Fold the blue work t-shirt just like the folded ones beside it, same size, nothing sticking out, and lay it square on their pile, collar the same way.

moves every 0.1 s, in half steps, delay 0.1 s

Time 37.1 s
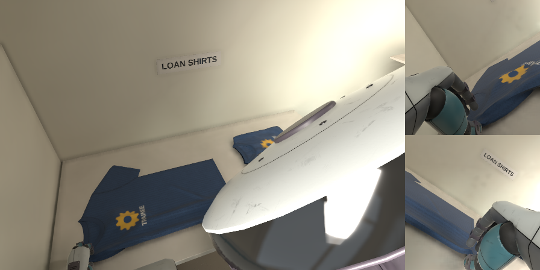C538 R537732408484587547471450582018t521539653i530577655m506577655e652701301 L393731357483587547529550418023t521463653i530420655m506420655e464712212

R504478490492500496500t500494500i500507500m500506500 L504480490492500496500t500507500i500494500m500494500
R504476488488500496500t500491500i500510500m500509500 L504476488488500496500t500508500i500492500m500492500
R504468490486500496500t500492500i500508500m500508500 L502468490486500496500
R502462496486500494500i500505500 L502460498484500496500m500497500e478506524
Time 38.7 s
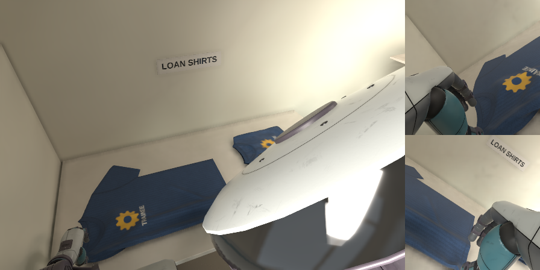C538 R536714410490596528468470590044t521526653i530591655m506591655e653697323 L393713360490595528532530410045t521474653i529409655m506409655e451714224

R481456556486500496500t500499500i500501500m500501500 L481458556486500494500t500501500i500499500m500499500
R477464564486500494500t500496500i500504500m500504500 L479466564486500496500t500504500i500496500m500496500
R475474570488500494500t500499500i500500499m500501500 L477478570488500496500t500501500i500499500m500499500
R473480574488500496500t500496500i500503500m500503500 L477482576490500496500t500504500i500496500m500496500e447490597
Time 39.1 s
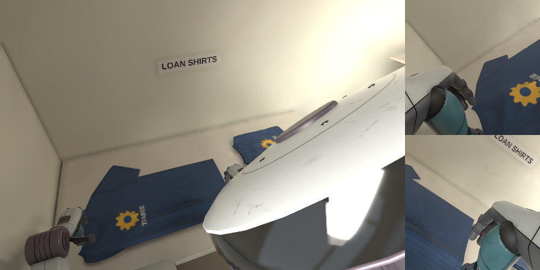C538 R531705423494598518467481592050t521523653i530594655m506594655e644697341 L389705373493598518533519408051t521477653i530406655m506406655e436713243

R473484578488500496500t500495500i500504500m500504500 L477484578490500496500t501505500i500496500m500496500e454486599
R473486580490500496500 L475486580490500496500e455480597
R471486580490500498500i500503500 L473488580490500496500e459476595
R471490578490500498500 L475492578490500496500t500501500
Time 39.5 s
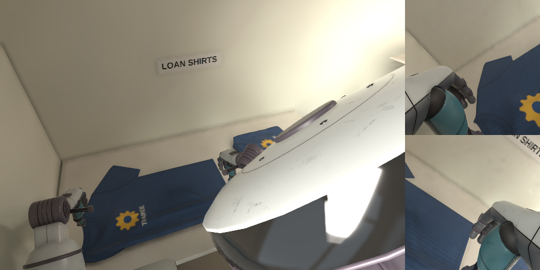C538 R526702439497599510466490594059t521518653i530597655m506598655e631696357 L384702390496599510534510407059t522482653i530402655m506402655e425709264

R473492576492500498500 L477492578492500498500
R475494572494500498500 L479494572494500498500
R479496566494500498500 L479496566494500498500
R479496558494500498500 L481496558494500498500
